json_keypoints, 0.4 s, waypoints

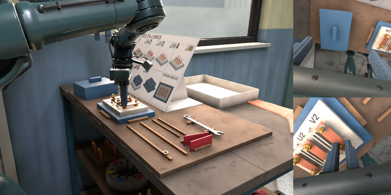R 448 25 75, 0 0 -100, -56 -83 0, 13. L 498 321 266, 0 0 -100, 0 -100 0, 110. Base. Camera 79 -711 355, 50 81 -31, 85 -53 0
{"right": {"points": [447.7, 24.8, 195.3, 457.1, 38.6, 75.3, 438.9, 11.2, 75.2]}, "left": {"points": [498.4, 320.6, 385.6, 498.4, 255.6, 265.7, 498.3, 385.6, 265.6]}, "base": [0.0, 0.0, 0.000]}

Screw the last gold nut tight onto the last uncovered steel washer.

{"right": {"points": [447.6, 24.8, 195.3, 461.0, 45.0, 75.4, 434.8, 4.9, 75.2]}, "base": [-0.1, -0.2, 0.000]}
